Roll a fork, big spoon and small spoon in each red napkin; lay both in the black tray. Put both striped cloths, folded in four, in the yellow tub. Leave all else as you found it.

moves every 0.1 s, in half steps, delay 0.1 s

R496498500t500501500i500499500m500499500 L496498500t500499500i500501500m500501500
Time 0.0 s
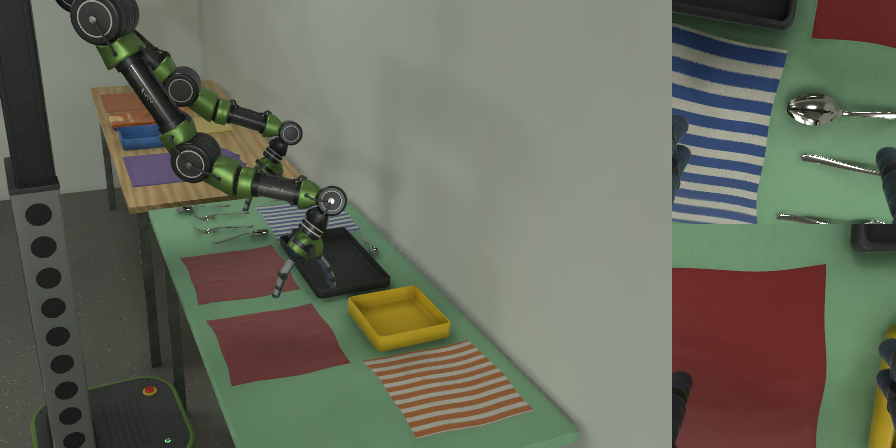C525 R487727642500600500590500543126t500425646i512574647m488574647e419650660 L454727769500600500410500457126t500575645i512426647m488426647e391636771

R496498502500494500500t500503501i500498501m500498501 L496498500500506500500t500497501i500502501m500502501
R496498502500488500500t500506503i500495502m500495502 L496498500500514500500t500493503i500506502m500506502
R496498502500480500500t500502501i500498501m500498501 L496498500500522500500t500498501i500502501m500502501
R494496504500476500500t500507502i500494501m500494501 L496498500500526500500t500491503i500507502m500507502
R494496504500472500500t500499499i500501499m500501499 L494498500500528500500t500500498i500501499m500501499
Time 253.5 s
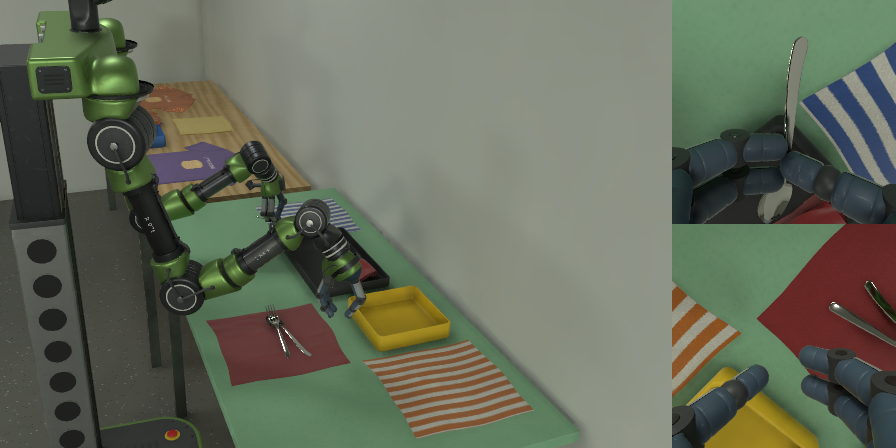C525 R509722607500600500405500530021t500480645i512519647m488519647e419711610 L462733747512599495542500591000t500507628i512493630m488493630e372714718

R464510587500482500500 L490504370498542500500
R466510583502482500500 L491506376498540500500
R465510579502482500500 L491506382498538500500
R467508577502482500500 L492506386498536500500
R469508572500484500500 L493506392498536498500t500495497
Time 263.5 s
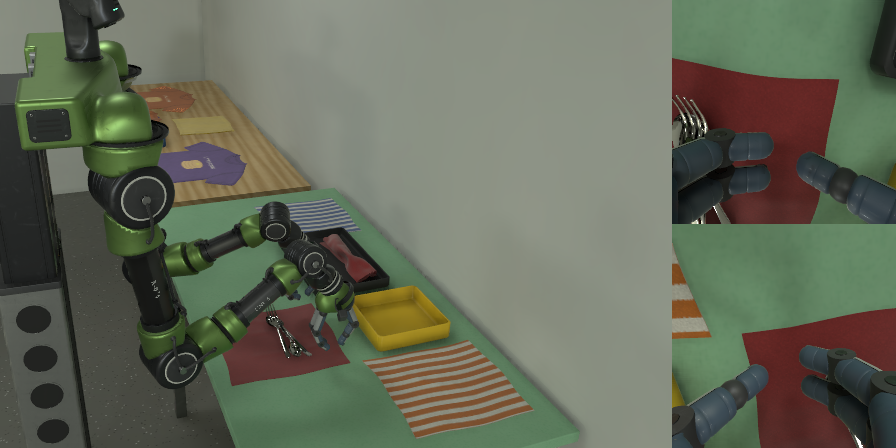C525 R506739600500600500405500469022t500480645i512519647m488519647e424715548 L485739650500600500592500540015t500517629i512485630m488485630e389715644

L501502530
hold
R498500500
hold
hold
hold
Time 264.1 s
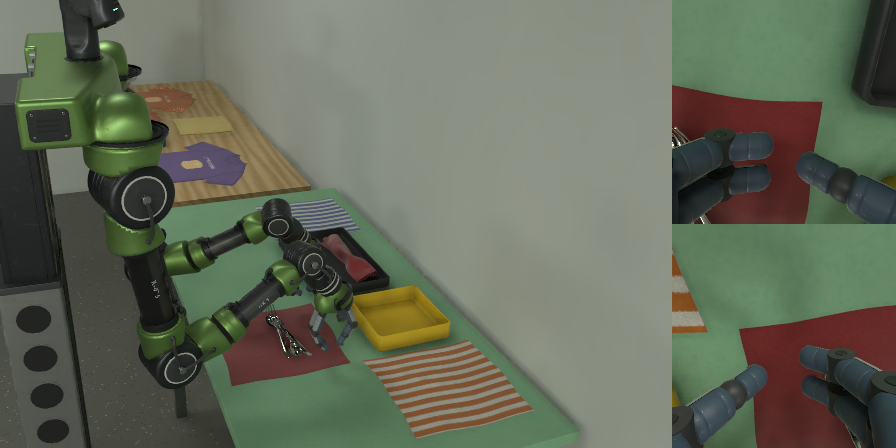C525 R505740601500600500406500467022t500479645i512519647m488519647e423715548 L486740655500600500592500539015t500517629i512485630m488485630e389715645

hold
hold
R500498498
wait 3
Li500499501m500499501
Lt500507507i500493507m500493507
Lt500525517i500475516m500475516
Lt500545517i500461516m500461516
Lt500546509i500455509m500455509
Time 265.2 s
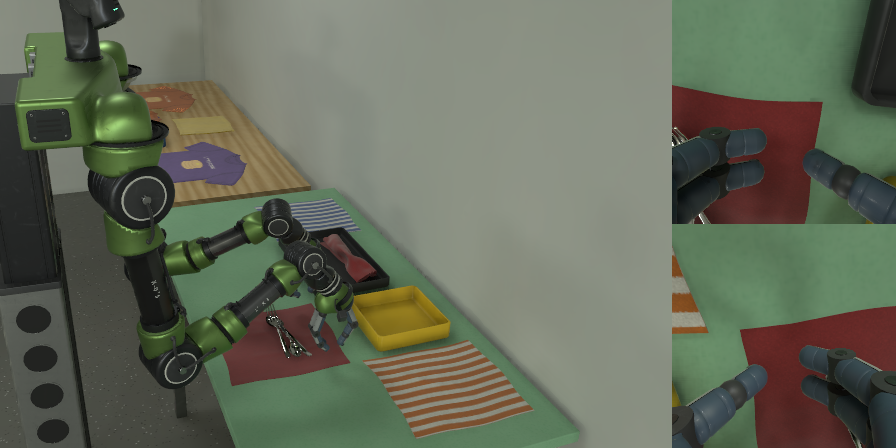C525 R505740601500600500405500467022t500479645i512519647m488519647e423715548 L486740655500600500592500539033t500526638i512476639m488475639e389715645

Lm500469501
Lt500516497i500480498m500480498
Li500491498m500491498
hold
Lt500497499i500502499m500503499
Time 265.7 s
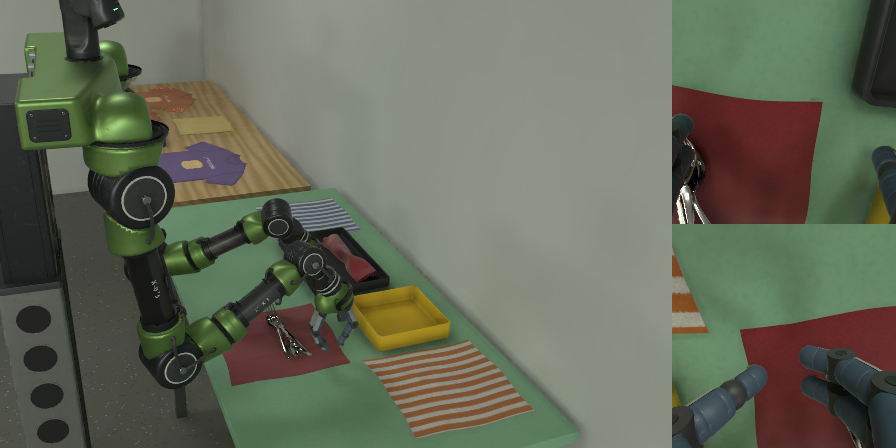C525 R505740601500600500405500467022t500479645i512519647m488519647e423715548 L486740655500600500592500539126t500573646i512428648m488427647e389715645

Lt500489500i500511500m500511500
Lt500489500m500511500
Lt500489499i500510499m500511499
Lt500489499i500510499m500510499
Lt500489500i500510500m500511500
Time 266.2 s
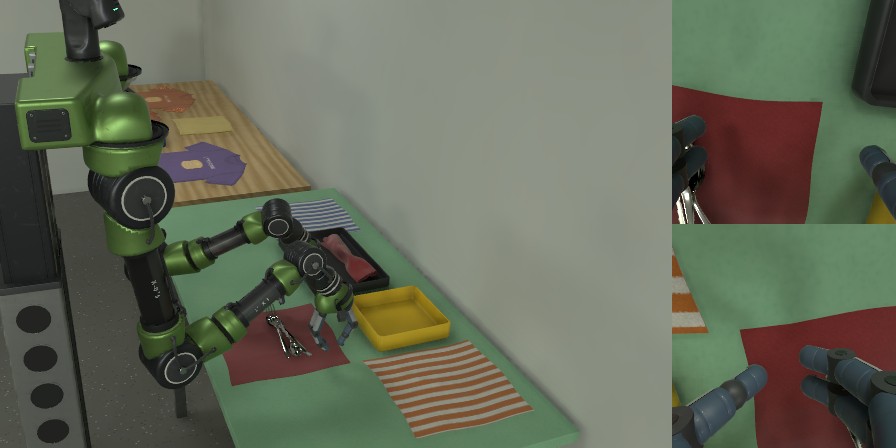C525 R505740601500600500405500467022t500479645i512519647m488519647e423715548 L486740655500600500592500539105t500562646i512439647m488439647e389715645

Lt500488500i500512500m500512500
Lt500487500i500512500m500512500
Lt500488500i500511500m500512500
Lt500488500i500512500m500512500
Lt500488500i500512500m500512500
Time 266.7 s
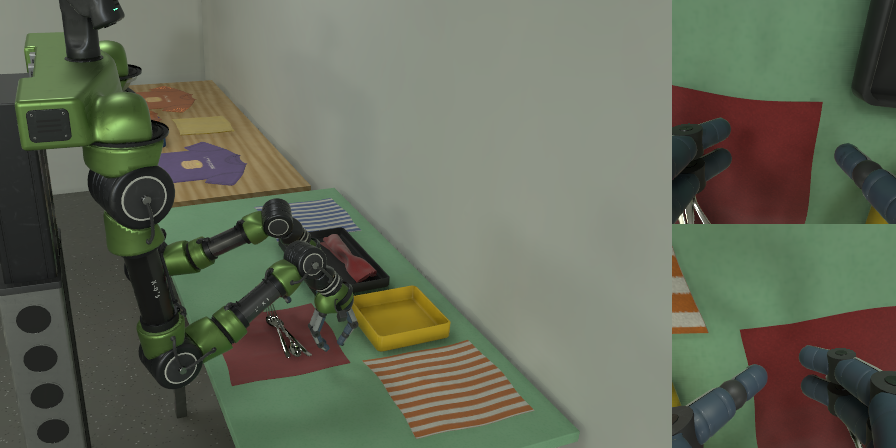C525 R505740601500600500405500467022t500479645i512519647m488519647e423715548 L486740655500600500592500539069t500543645i512456647m488457647e389715645

Lt500488500i500512500m500512500
Lt500488500i500512500m500512500
Lt500488500i500512500m500512500
Lt500498500i500502500m500501500
Lt500495499i500504499m500504499
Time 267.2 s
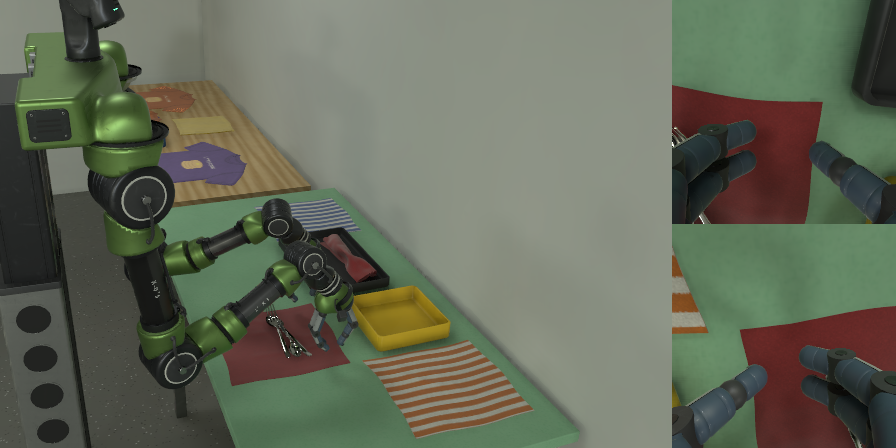C525 R505740601500600500405500467022t500479645i512519647m488519647e423715548 L486740655500600500592500539033t500525646i512474647m488475647e389715645

Lt500499500i500502500m500501500
Lt500496499i500504499m500504499
Lt500494498i500505499m500505499
Lt500500501i500501500m500499500
Lt500498500i500502500m500501500
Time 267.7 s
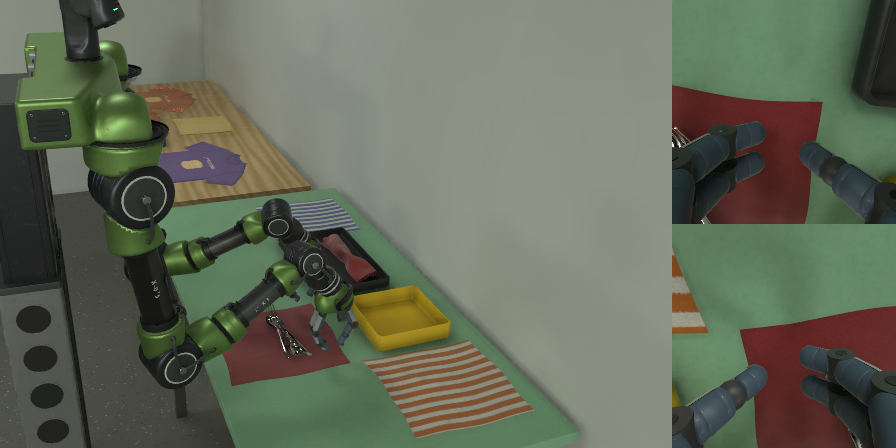C525 R505740601500600500405500467022t500479645i512519647m488519647e423715548 L486740655500600500592500539022t500518644i512479646m488480646e389715645

Lt500502501i500501501m500501501
Lt500498499i500501500m500501500
Lt500501500i500501500m500501500
Lm500501500
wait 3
R500504500 L498504498
R504510502502498498500 L500510500
R506516503 L500516500
R508520503502496500500 L502520500
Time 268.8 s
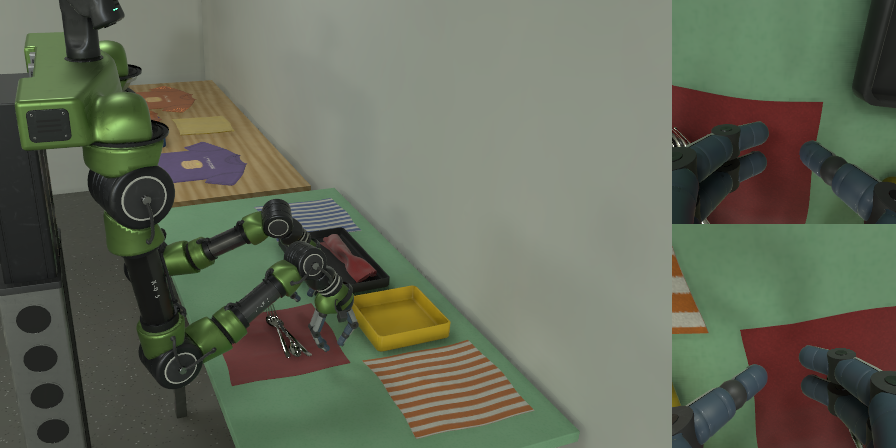C525 R506740601500600500406500467022t500479645i512519647m488519647e423715548 L486740655500600500592500539022t500520645i512481646m488481646e389715645

R508522503 L500524500
R506526501500498500500 L500528500
R502526500 L500528500
R500526500 L500526500
R498522500 L498522498
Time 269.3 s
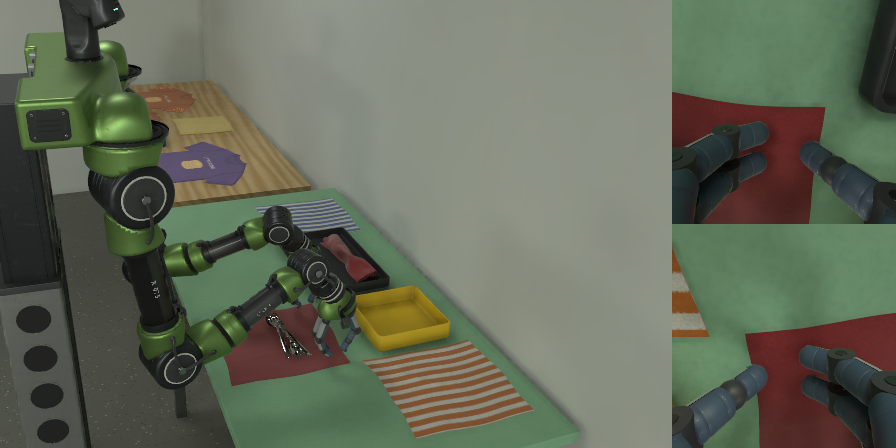C525 R507745601500600500406500466022t500479645i512519647m488519647e423715547 L487745655500600500592500539022t500520645i512481646m488481646e388715645

R498518500 L498518498
R498512500 L498512498
hold
hold
L498500500
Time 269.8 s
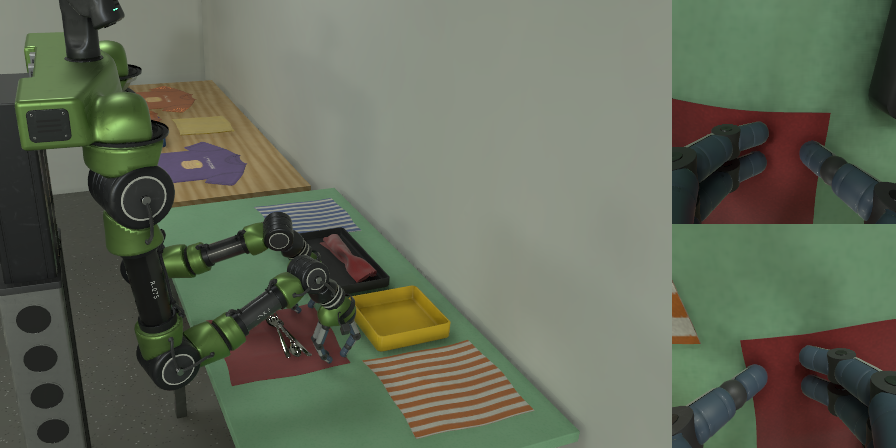C525 R507749601500600500406500466022t500479645i512519647m488519647e422715547 L487749655500600500592500539022t500520645i512481646m488481646e387715645

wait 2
R500500498 L498500500
R500504498 L498504500
R498506498 L498506500
R498508500 L498508498
R498508500 L498508498
Lt500501501
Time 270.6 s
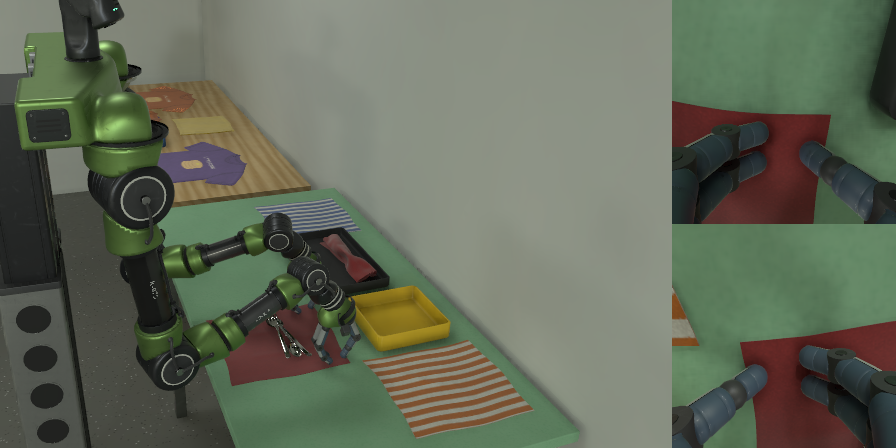C525 R507749601500600500406500466022t500479645i512519646m488519647e422715547 L487749655500600500592500539022t500520645i512481646m488481646e387715645

R498506500t500502500i500499500m500498500 L498508498500500500500t500499500i500501500m500501500
Rt500508497i500494498m500494498 L498506498t500492498i500506499m500506499
R496506498t500514495i500490497m500489497 L496506498t500487495i500510497m500510497
Rt500514494i500489496m500489496 Lt500486494i500511496m500511496
R496502496t500509497i500492498m500491498 L496502498t500490496i500509497m500509497
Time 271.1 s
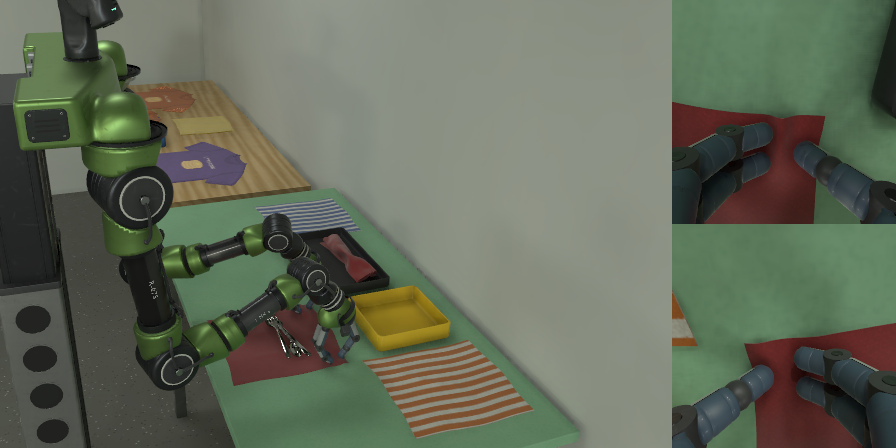C525 R507750601500600500406500466010t500487643i512514645m488514645e422715547 L486750655500600500592500539010t500513643i512486645m488486645e386715645

R494502499t500505499i500494499m500494499 L494500499i500506499m500506499
Rt500504500i500496500m500495499 L494500497t500497500i500504500m500504500
R494502497i500496500m500495499 L494502497t500497500i500504500m500504500
R494504497t500505499i500496499m500495499 L494504497t500495499i500505499m500505499
R494506497i500496499m500494498
